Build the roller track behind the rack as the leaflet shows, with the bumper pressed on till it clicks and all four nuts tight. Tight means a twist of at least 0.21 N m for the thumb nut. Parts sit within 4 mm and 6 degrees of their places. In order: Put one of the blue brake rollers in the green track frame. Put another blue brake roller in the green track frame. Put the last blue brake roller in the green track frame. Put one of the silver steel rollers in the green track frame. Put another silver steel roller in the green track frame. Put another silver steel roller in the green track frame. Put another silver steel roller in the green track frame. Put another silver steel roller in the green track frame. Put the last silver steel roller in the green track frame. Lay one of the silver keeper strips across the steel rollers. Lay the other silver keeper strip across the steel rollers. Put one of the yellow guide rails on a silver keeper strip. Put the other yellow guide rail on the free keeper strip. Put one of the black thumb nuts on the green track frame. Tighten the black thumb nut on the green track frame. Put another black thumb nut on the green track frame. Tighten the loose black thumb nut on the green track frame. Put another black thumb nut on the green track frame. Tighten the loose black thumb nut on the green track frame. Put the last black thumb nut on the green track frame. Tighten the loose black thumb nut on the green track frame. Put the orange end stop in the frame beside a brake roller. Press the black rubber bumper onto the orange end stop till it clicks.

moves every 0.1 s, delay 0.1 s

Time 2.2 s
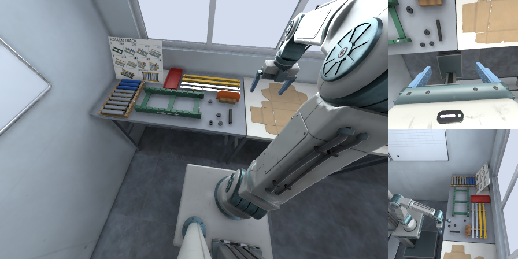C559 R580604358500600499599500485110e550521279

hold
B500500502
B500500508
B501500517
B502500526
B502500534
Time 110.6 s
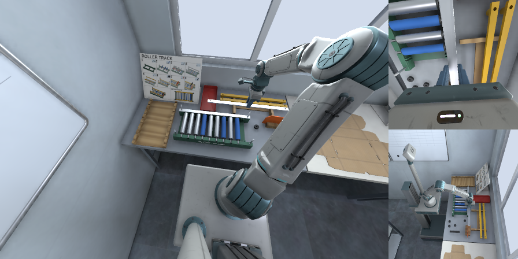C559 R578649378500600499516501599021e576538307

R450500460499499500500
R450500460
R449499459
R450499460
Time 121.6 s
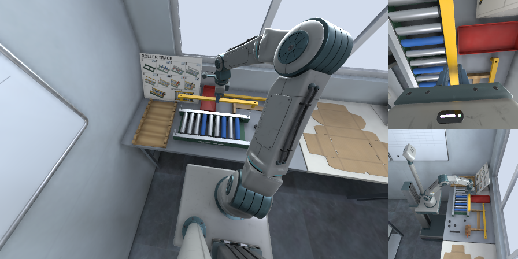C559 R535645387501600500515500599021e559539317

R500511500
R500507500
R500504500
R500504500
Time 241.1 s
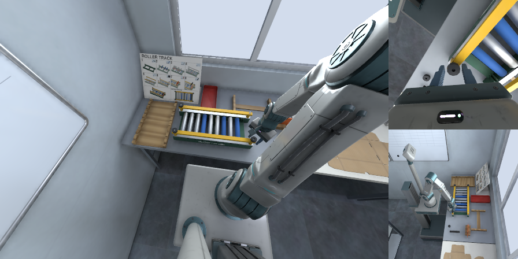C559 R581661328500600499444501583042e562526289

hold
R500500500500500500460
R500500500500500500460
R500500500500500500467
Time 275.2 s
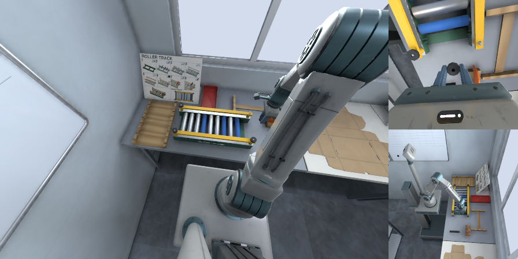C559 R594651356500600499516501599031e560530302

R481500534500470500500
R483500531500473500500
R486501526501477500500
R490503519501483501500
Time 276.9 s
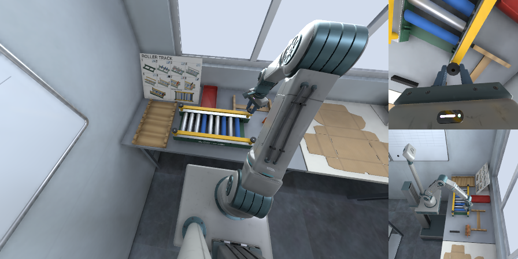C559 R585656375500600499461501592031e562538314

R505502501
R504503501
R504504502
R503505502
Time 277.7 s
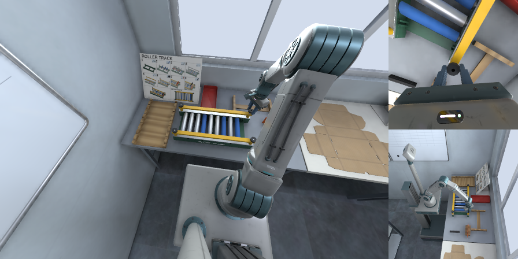C559 R588659376500600499461501592031e564540316

R500506500
R500504500
R500500500
hold
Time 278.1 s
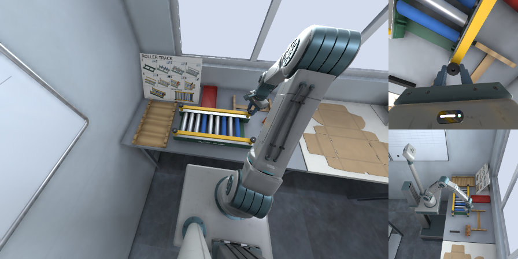C559 R588661376500600499461501592030e564541318

hold
hold
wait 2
R500500500500521500500
R500500500500543500500
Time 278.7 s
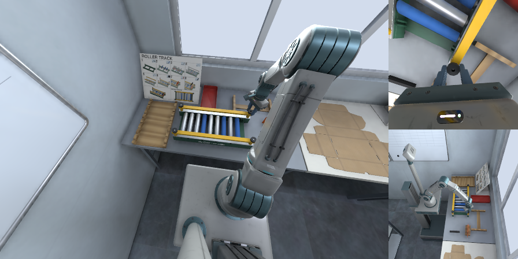C559 R588661376500600499461501592030e564541317

R500500500500553500500
R500500500500553500500
R500500500500553500500
R500500500500554500500e481503508
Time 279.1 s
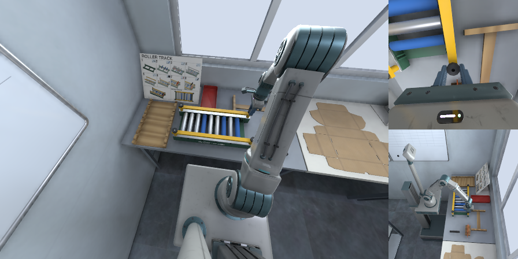C559 R588661376500600499528501596031e559541319

R500500500500554500500
R500500500500554500500
R500500500500554500500
R500500500500553500500
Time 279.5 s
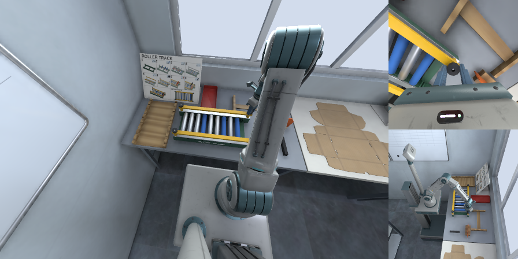C559 R588661376500600499582501557031e552542322

R500500500500553500500
R500500500500554500500e480507509
R500500500500554500500
R500500500500554499500
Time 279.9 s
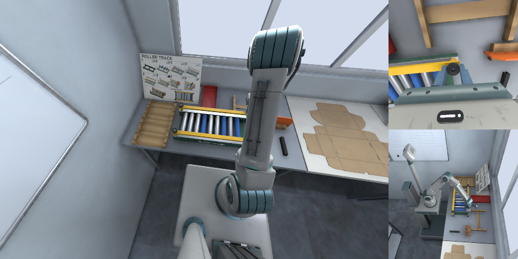C559 R588661376500600499596500474031e544544326

R500500500500553499500
R500500500500553500500
R500500500500554499500e480511509
R500500500500554499500
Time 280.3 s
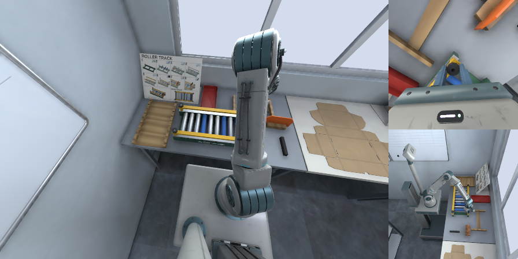C559 R588661376500600499559499419030e537548329

R500501500500554499500
R500501500500554500500e481514509
R500501500500554500500
R500501500500553500500
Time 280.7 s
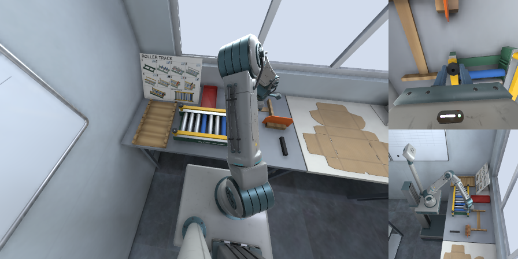C559 R588661376500600499475499403030e529553333

R500501500500553500500
R500501500500554499500e483517509
R500501500500554499500
R500501499500550500515
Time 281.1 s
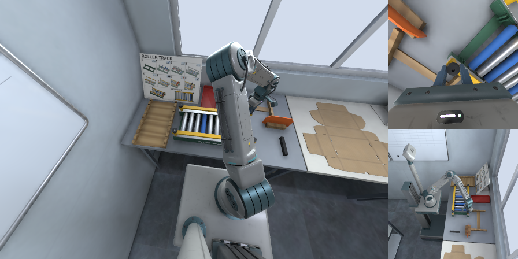C559 R588661376500600499414500449030e522559336

R500501499500532500512e491512505
R500501500500513500500
hold
R501500499500496500500
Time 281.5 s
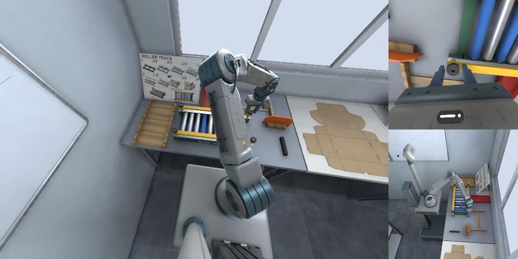C559 R588661376500600499400500494042e519564338

R501500499500477500500
R500500500500458500500
R500499500500447500500
R500499500500445500500e514485492
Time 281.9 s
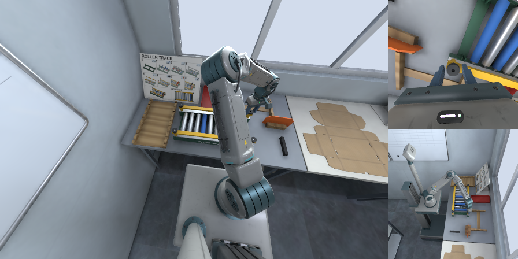C559 R588661376500600499406500465042e521560337

R500499500500445500500
R500500500500445500500
R501500500500445500500
R501500500500445500500e517488493
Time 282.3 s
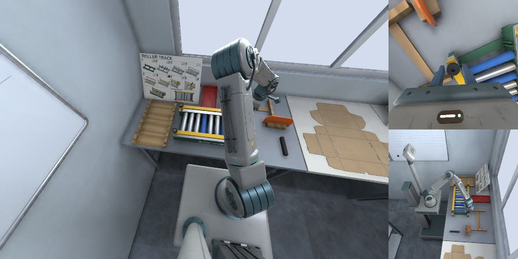C559 R588661376500600499460499408042e528554333

R500499500500445500500
R499499500500445500500
R500500500500445500500
R500500500500445500500
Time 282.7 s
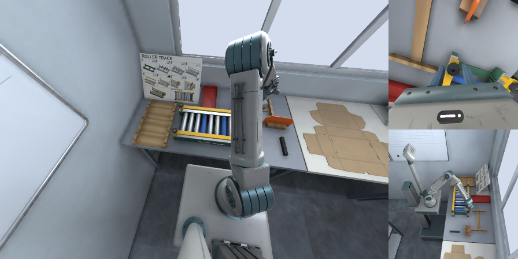C559 R588661376500600499537499407042e535549330

R500500500499445500500e517492493
R500499500499445500500
R500499500500445500500
R501500500500445500500e517494492
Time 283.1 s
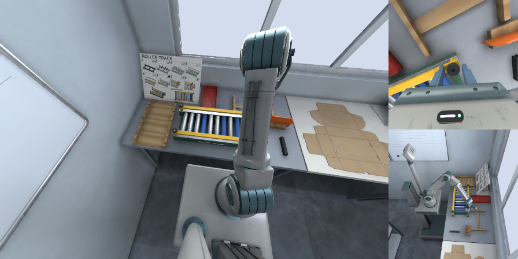C559 R588661376500600499588499453042e543545326

R501500500500445500500
R500500500500445500500
R500499500500445500500
R500499500500445500500
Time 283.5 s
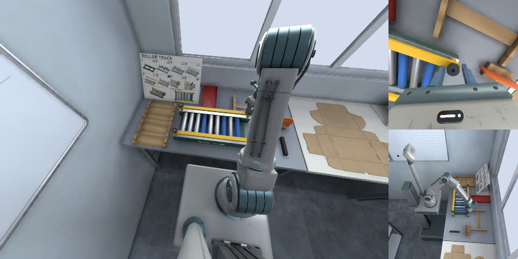C559 R588661376500600499592500540042e551542323

R500500500500445500500e515497495
R500501500500445500500
R500500500500445500500
R500500500500445500500
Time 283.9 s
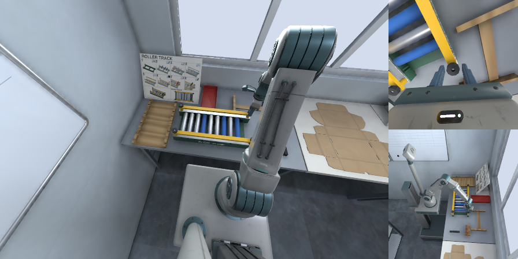C559 R588661376500600499544501590042e557541320

R500499500500446500500
R500500500500446500500
R500500500500445500500
R500500500500448500500e513501495
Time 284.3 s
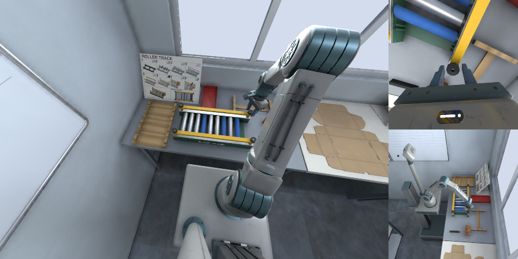C559 R588661376500600499458501591042e565541317

R500500500500467500500
hold
hold
R500500500500500500460
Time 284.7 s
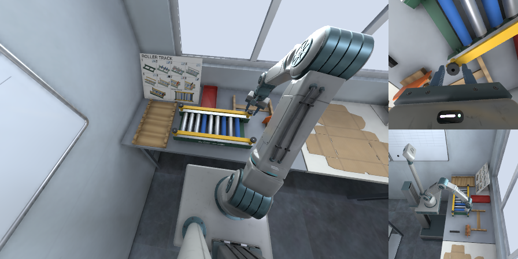C559 R588661376500600499420500560042e569541316

R500500500500500500460
R500500500500500500469
hold
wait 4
R500500500500522500500
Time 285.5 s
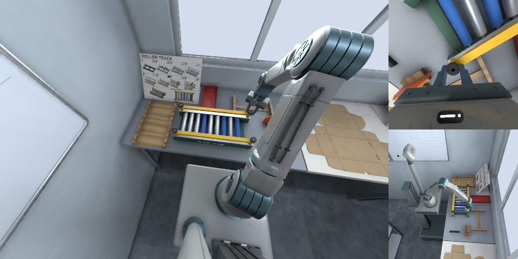C559 R588661376500600499420500560030e569541316

R500500500500545500500
R500500500500555500500
R500500500500555500500
R500500500500555500500
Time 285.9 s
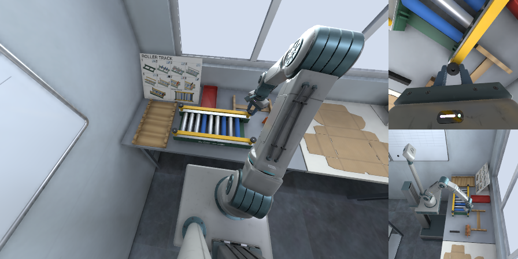C559 R588661376500600499450501587030e565541317

R500500500500555500500e481501507
R500500500500555500500
R500500500500555500500
R500500500501555500500
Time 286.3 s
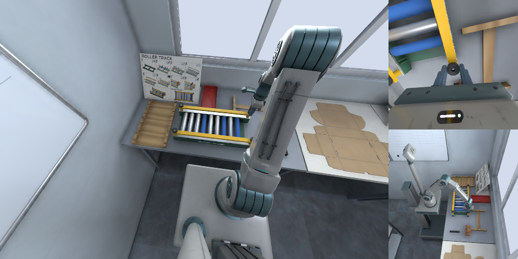C559 R588661376500600499537501593030e557541320

R500500501500555500500
R500500501500555500500e480504508
R500500501500555499500
R500500501500555500500
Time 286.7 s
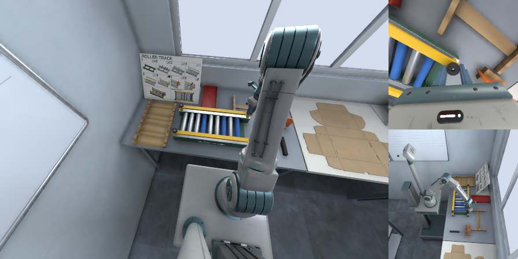C559 R588661376500600499592501539030e550543323

R500500501501555500500
R500500501501555499500
R500500501500555500500e480509509
R500500501500555500500
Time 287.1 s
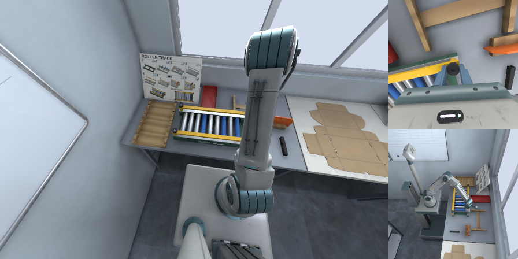C559 R588661376500600499596500471030e543545326

R501500501500555499500
R501500500500555500500
R501500500500555500500
R501500500500555499500e479513509
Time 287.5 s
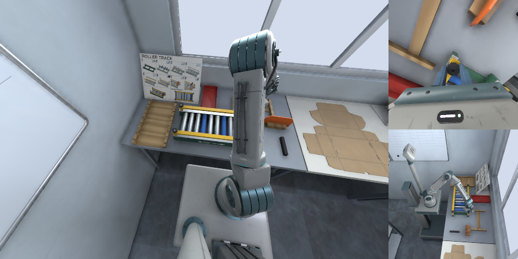C559 R588661376499600499537499407030e535549330

R501501500500555499500
R501501500500555499500
R500501500500555500500
R500501500500555500500e481517509
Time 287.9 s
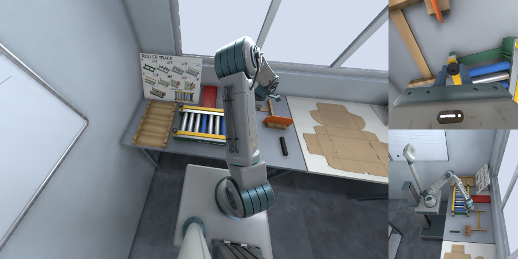C559 R588661376500600499459499409030e528554333

R500501499500555500500
R500501499500555500500
R500501499500552500514
R500501499499533500512
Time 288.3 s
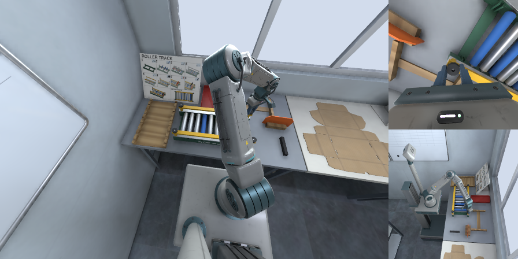C559 R588661376500600500406500465030e521561337

R500501499499513500500
hold
R500500500500496500500
R500500500500477500500e503495498
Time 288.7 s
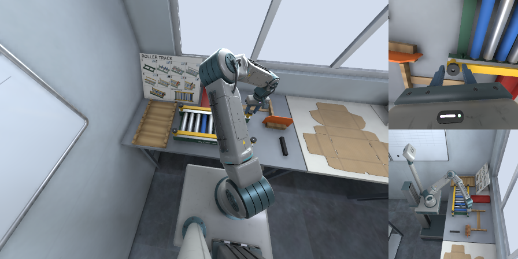C559 R588662376500600499400500495042e519563338

R501500500500457500500
R501499500500447500500
R500499500500445500500
R500499500500445500500e515485492
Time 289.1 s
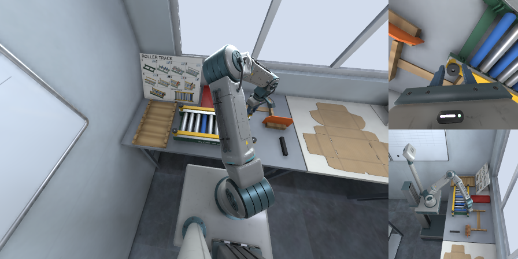C559 R588662376500600499410499455042e523559336

R500500500500445500500
R500500500500445500500
R500499500500445500500
R500499500500445500500e517489492
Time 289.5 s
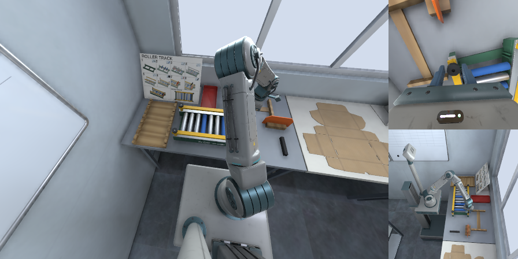C559 R588662376500600499469499405042e530553333

R500500500500445500500
R500500500500445500500
R500499500500445500500
R500500500499445500500
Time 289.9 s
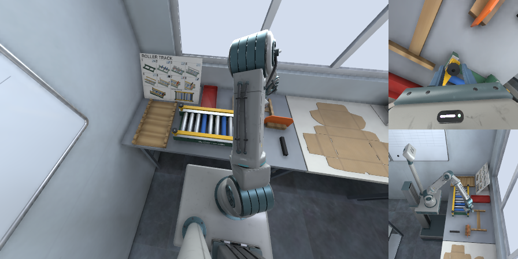C559 R588661376500600500555499417042e537548329

R500500500499445500500e516493494
R500499500500445500500
R500499500500445500500
R501500499500446500500
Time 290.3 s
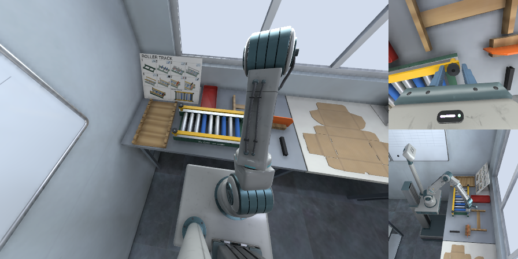C559 R588662376500600499598500482042e545545326

R500500500500446500500
R500500500500445500500e516497494
R500500500500445500500
R500500500500445500500
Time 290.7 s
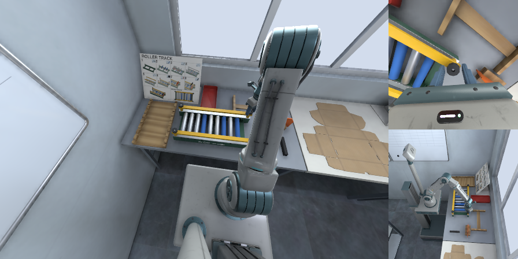C559 R588662376500600499587500549042e552542322

R500500500500445500500
R500500500500445500500
R500500500500445500500
R501499500500445500500e514499494
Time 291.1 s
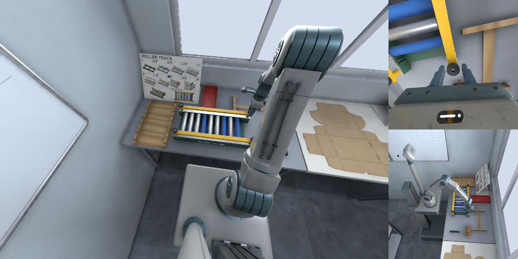C559 R588662376500600499526501597042e560541319

R501499500500445500500
R499500500500445500500
R500500500500449500500
R500500500500467500500
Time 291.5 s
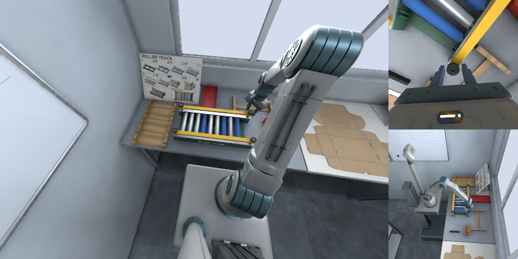C559 R588661376500600499440501580042e566541317

R500500500
hold
R500500500500501500460
R500500500500500500460
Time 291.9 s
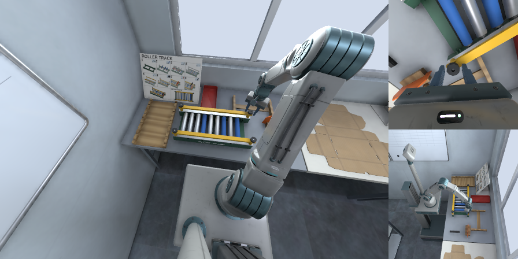C559 R588661376500600499420500560042e569541316

R500500500500500500464
hold
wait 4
R500500500500522500500
R500500500500545500500
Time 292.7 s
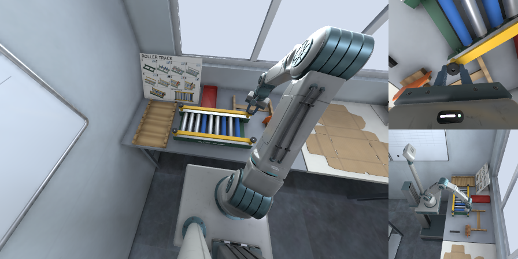C559 R588661376500600499420501560030e569541316

R500500500500555500500
R500500500500555500500e480500507
R500500500500555500500
R500500500500555500500
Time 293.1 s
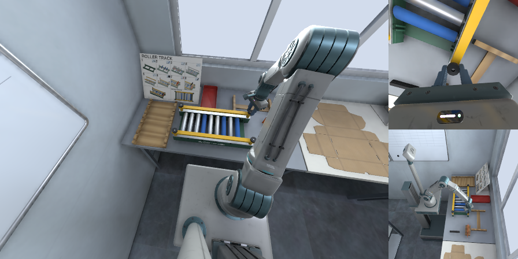C559 R588661376500600499468501595029e563541318

R500500500500555500500
R500500500500555500500
R500500500500555500500
R500500500500555500500e480503508
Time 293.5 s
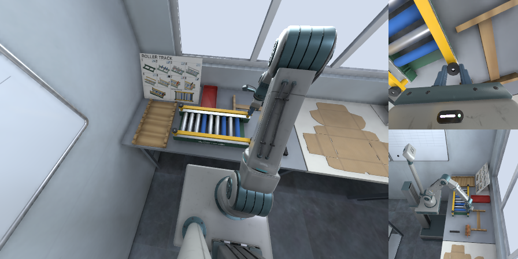C559 R588661376500600499554501584029e556542321

R500500500500555500500
R500500501500555500500
R500500501500555500500
R500500501500555499500
